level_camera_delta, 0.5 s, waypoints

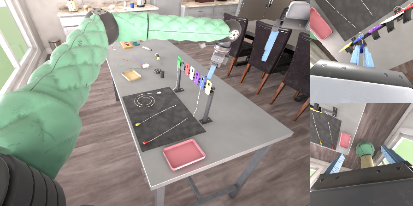R 340 169 377, 0 100 0, 84 0 -54, 110. L 267 391 707, -17 98 2, 41 5 91, 12. Camera 656, 0 62 78, 100 1 0

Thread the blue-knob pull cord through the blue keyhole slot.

R500500500500500500500 L500506505503459510497
